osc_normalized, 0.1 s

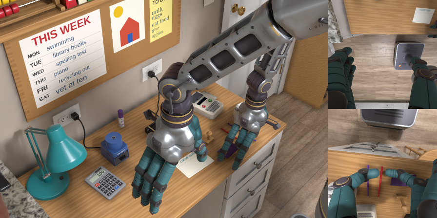R 554 -23 15, 0 0 -100, -12 99 0, 18, tips 0 -25 208, 37 164 206, 0 22 210, -37 164 206. L 447 551 373, 0 0 -100, 0 -100 0, 202, tips 0 120 232, 37 -117 234, 0 -117 234, -37 -117 234. Camera -70 1097 1298, 54 -52 -66, -69 -72 0

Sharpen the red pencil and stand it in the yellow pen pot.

[-0.001, 0.001, -0.014, 0.000, 0.000, 0.000, 0.81, 0.000, 0.000, 0.000, 0.000, 0.000, 0.000, 0.000, 0.000, 0.000, 0.000, 0.000, 0.000, 0.000, 0.000, 0.000, 0.000, 0.000, 0.000, -1.00, 0.000, 0.000, 0.000, 0.000, 0.000, 0.000, 0.000, 0.000, 0.000, 0.000, 0.000, 0.000]
